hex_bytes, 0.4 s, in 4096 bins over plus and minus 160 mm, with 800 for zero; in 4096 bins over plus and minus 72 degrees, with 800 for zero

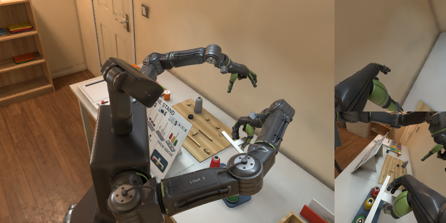R 304 746 788, -17 98 -14, -39 7 92, 36, tips 15 21 124, 23 73 126, 6 72 125, -10 40 66, -21 39 60. L 357 679 1068, 26 96 2, -96 26 -9, 96, tips 15 12 123, 23 -105 124, 6 -106 125, -10 -40 69, -21 -39 62. Base. Camera 1008, 2 61 79, 100 -2 0

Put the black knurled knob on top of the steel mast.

89668C6437DE7DE8AD9DC8008008008008008008008008008008008008008008007079188A07EF7C966E57780271380A8078F180A7FF8E28008028007E57FE8027E9800800800
